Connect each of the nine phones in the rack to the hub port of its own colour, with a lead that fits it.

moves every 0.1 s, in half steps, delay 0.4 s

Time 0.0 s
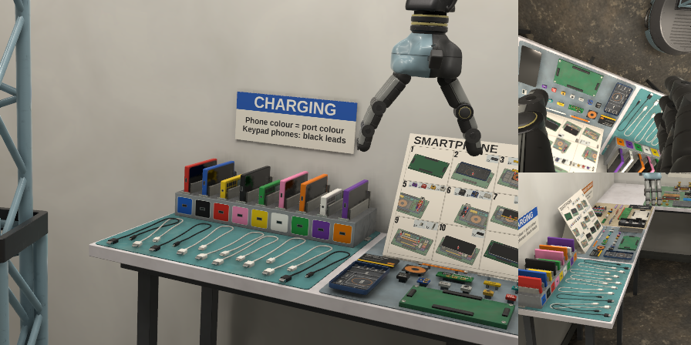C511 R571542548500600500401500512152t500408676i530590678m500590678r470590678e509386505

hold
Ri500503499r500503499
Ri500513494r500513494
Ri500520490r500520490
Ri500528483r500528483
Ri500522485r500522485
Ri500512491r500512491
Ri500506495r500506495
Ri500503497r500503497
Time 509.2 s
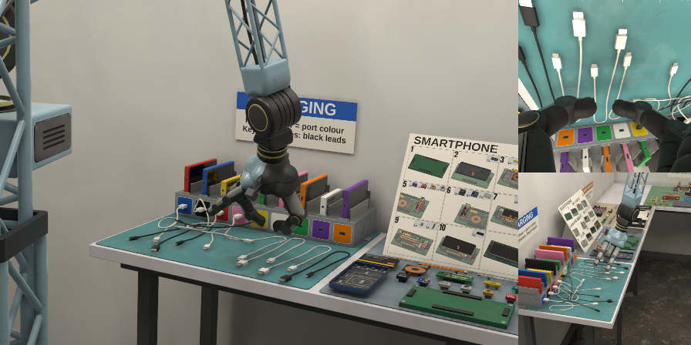C511 R514603615502595533413485547019t500478658i530625657m500520660r470624657e472431577

R518532449484506503500
R509532474490504500500
R504520489496502499500
hold
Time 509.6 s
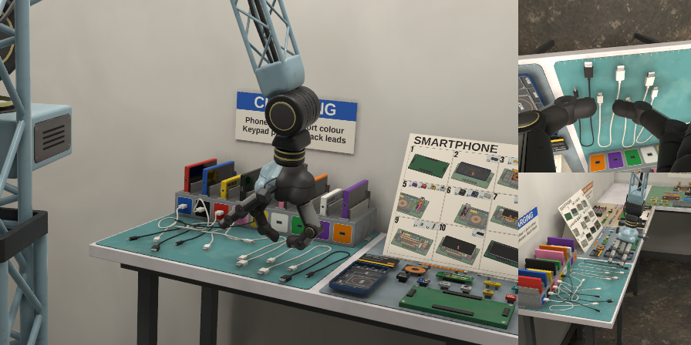C511 R520606595498599516418489556019t500478658i530625657m500520660r470624657e469435585

R500500500
hold
hold
R498504502500498500500
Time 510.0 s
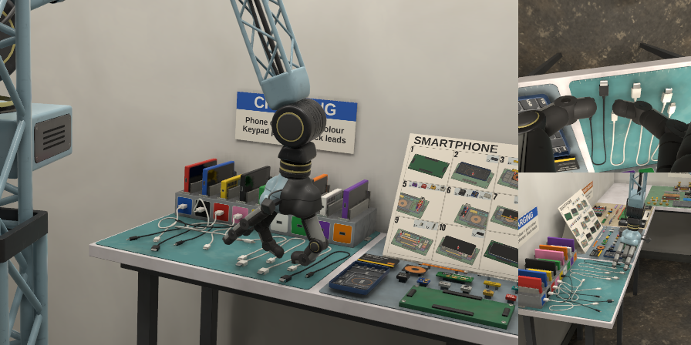C511 R522610591498599513419491558019t500478658i530625657m500520660r470624657e471439587

R499510506500496500500
R500522508500494500500
R499532506500492500500
R499534504e522524499
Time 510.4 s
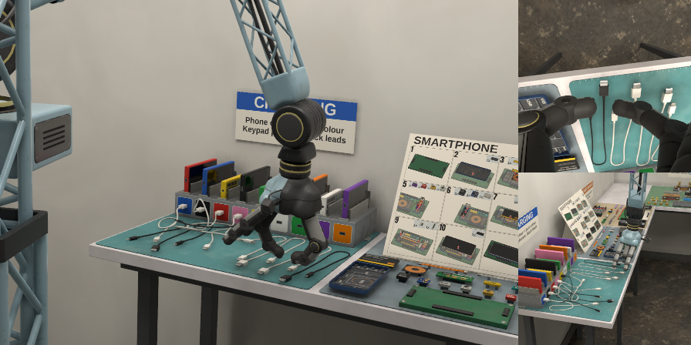C511 R522611592498599512418491557019t500478658i530625657m500520660r470624657e471439587

R500530502500498500500e522520495
R500526500
R498520500
R498510500
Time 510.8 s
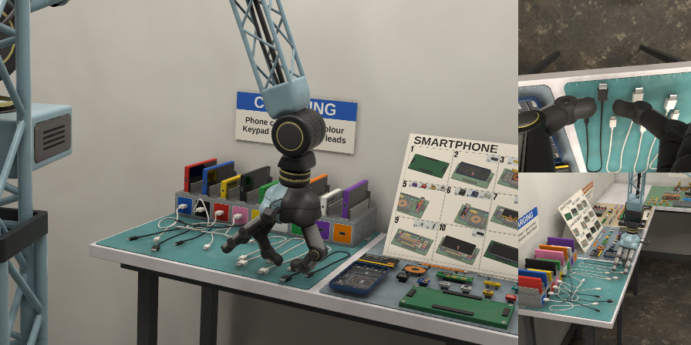C511 R521617593497599512416491553019t500478658i530625657m500520660r470624657e474444588

hold
hold
hold
Rt500502500m500497500
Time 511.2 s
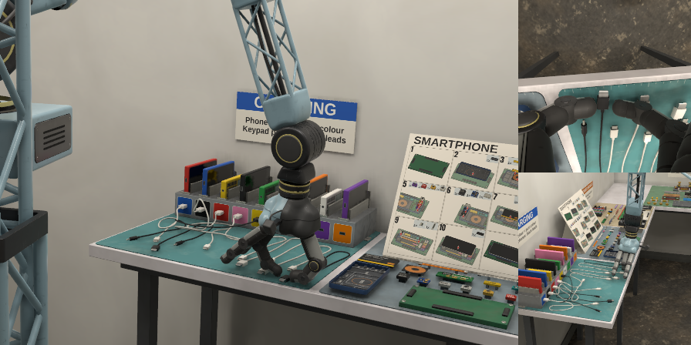C511 R521621593497599512416491553019t500478658i530625657m500520660r470624657e477447588

Rt500504500m500495500
Rt500504500m500495500
Rt500504500m500495500
Rt500504500m500495500
Rt500499500m500499500
Rt500501499i500498501m500497498r500498502
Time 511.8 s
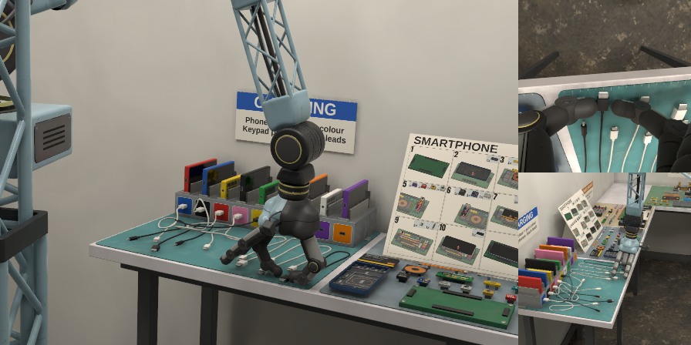C511 R521621593497599512416491553014t500480658i530625657m500517660r470624657e477447588

Rt500502498i500494505m500495497r500496504
Rt500503498i500493506m500494497r500494505
Rt500503498i500494505m500495498r500492506
Ri500493506r500492506
Rt500504498i500493505m500494497r500493505
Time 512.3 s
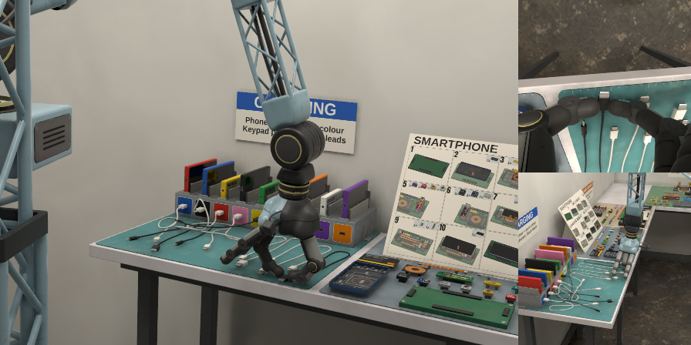C511 R521621593497599512416491553009t500481658i530623658m500514660r470624657e477447588

Ri500494504m500493497r500494505
Rt500505498r500493505
R500498500t500505497i500494504m500492496r500492505
R496490503t500506497i500492505m500491496
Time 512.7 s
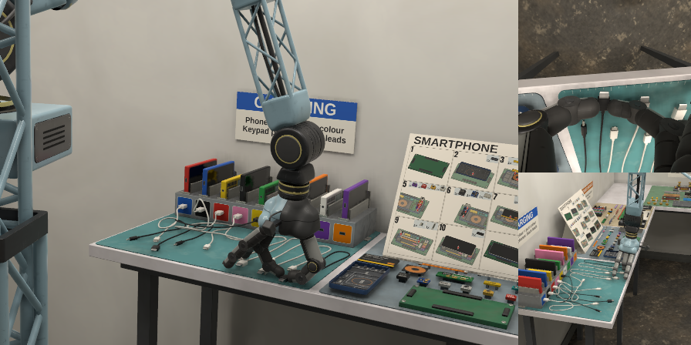C511 R521621593497599512416491553009t500482658i530616665m500514660r470615664e477447588

R491484508500502500500i500492505m500490495r500492505
R483482516500506500500i500494503r500492505
R474484522500510500500t500507496i500495503r500493504
R470488523500514498500i500495502
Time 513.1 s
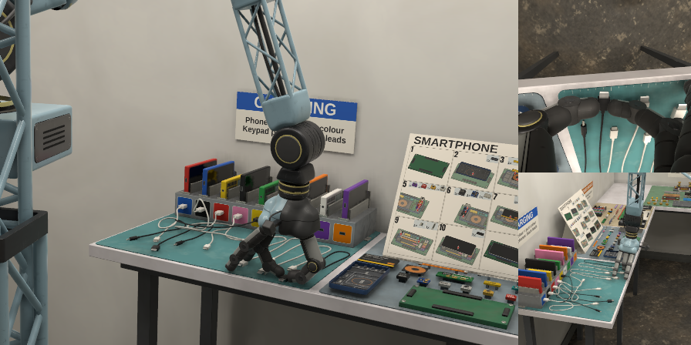C511 R521621593497599512416491553009t500482658i530608669m500514660r470609669e476446588

R470492523498518500500
R470496525500518500500
R474502524500514500500i500497501r500498501
R482504514500510500500
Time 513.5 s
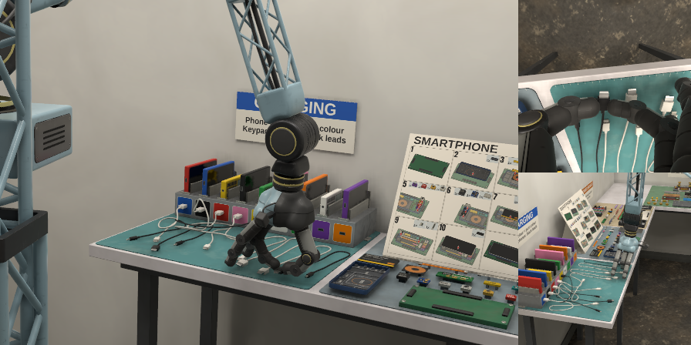C511 R517617597498599513419491558009t500482658i530600674m500514660r470600675e471443590

R489506506500506500500
R495504503
hold
hold
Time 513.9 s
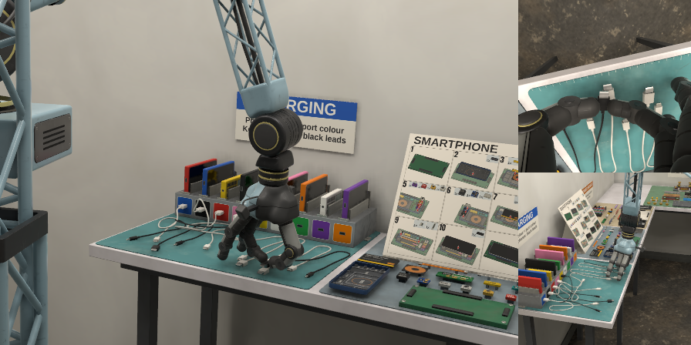C511 R512617602500599512426491567009t500482658i530596675m500514660r470598675e467442594

hold
R500500500
R500502500
R500504500
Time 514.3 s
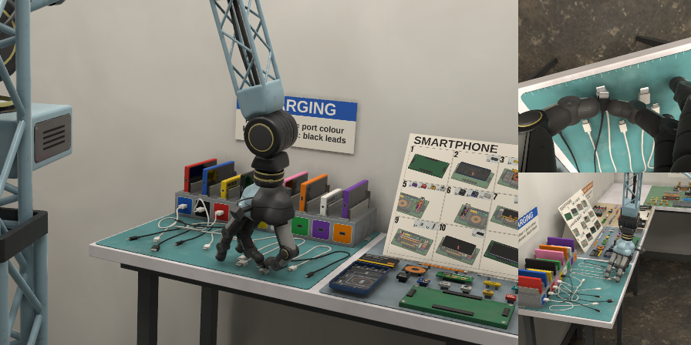C511 R511617602500599512428491568009t500482658i530595676m500514660r470597676e467442594

R500506500
hold
R500504500498500498500
hold
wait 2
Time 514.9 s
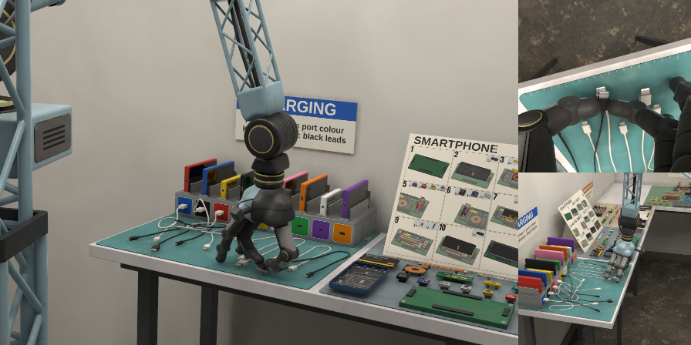C511 R511618602500599512428491568009t500482658i530595676m500514660r470597676e467443594

hold
hold
Rt500505497m500492496
Rt500502499m500497499
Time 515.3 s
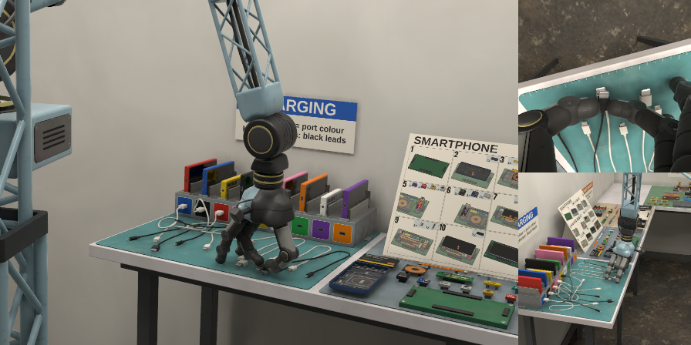C511 R511619602500599511427492568009t500482658i530595676m500514660r470597676e466444595

Rt500499500m500501500
hold
Rt500498500m500501500
Rm500502500
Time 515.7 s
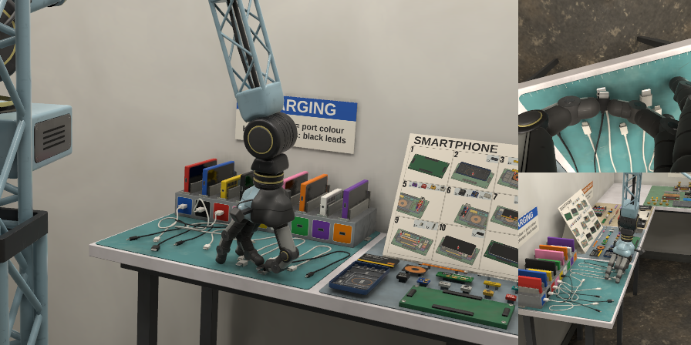C511 R511619602500599511427492568009t500482658i530595676m500514660r470597676e466444595

Rt500496500m500504500
Rm500504500
hold
Rt500499500
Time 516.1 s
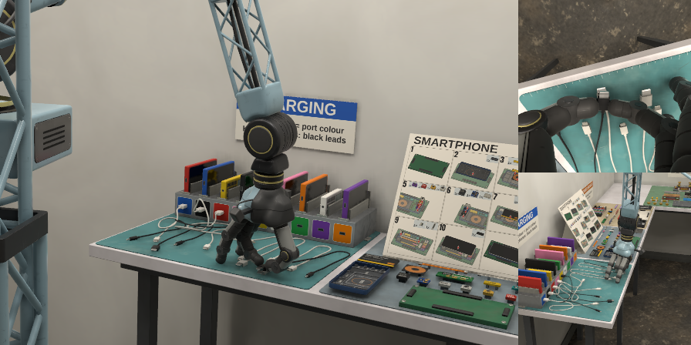C511 R511619602500599511427493568011t500480658i530595676m500515660r470597676e466444595

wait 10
R500486500
R500472500
R498460500i500510495m500501500r500509495e478470494
R498456500500498498500t500501500i500517491r500516490
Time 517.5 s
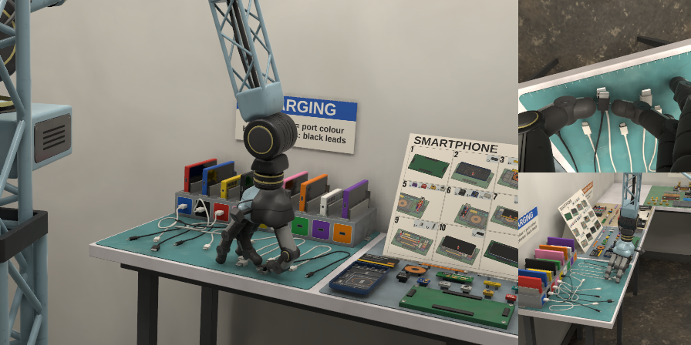C511 R511619602500599511427492568018t500477658i530595676m500519660r470597676e466444595

R500456500497484486500i500517490r500520487
R498460500495468475500i500516489r500516489
R496468501492464471500i500513490r500512491
R498478498490466473500i500510493r500508494
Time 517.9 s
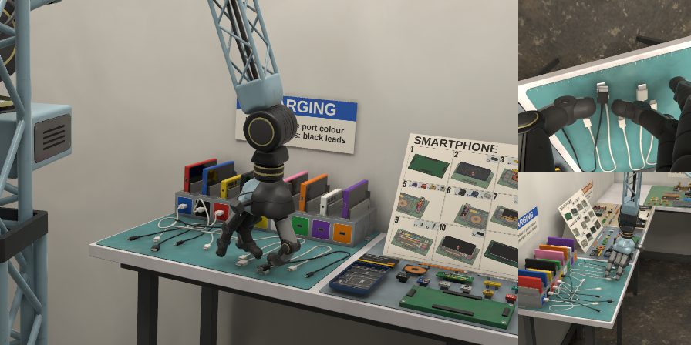C511 R510614602501599511428492569019t500477658i530597675m500519660r470598675e463440594

R498484500489466476500i500506495r500505496
R498480500484460475500i500503497e519478455
R498478500479450470500r500501499e486484493
R495480505475446470500
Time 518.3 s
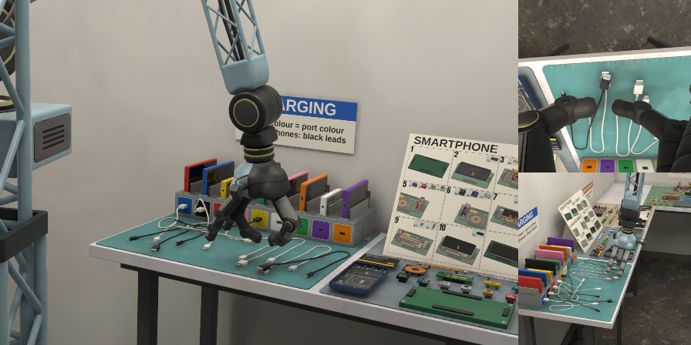C511 R510605602516598509414509551018t500478658i530619661m500519660r470620660e461428586

R495486503472448475500
R498490500471452480500
R498492500470454484500
R500494500468456486500
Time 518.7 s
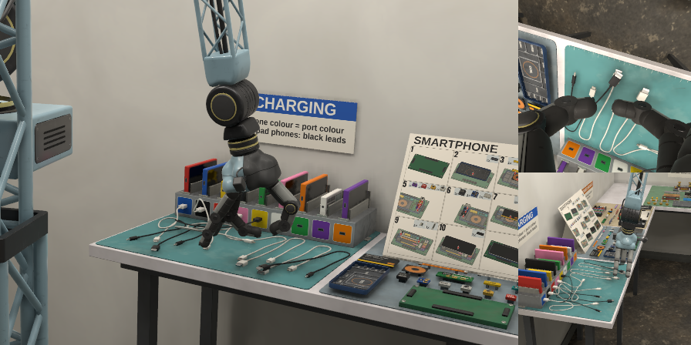C511 R510601602533594504407532517018t500478658i530624657m500519660r470624657e460425583

R498496500467458491500
R498498500466458495500
R500496500467458497500
R500498500465458499500
